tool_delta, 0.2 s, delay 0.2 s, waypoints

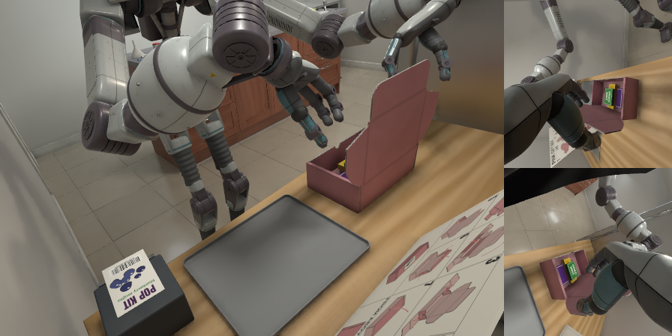R 106 273 548, 47 87 -18, 40 -3 91, 68, tips 21 14 153, 30 102 154, 6 102 154. L 355 256 704, 2 78 -62, 100 -2 0, 81, tips 21 -7 153, 29 -110 155, 6 -108 154. Base. Camera 1363, -7 54 84, 99 14 0

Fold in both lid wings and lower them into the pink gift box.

R462491499492482479504t500498500i500501500m500502500 L500499499500500500489t500494500i500506500m500505500 B500500499
